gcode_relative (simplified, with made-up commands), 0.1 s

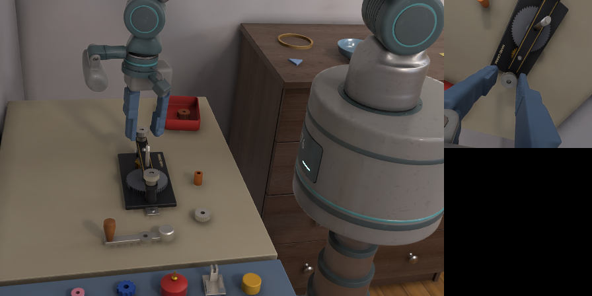R 534 4 70, 7 2 -100, 94 33 7, 38. Base. Camera 523 991 652, -15 -84 -52, -99 11 10

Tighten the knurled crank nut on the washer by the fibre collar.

G91 G1 X-2.5 Y2.5 Z-0.4 A0.0 B0.0 C11.6 S38.0
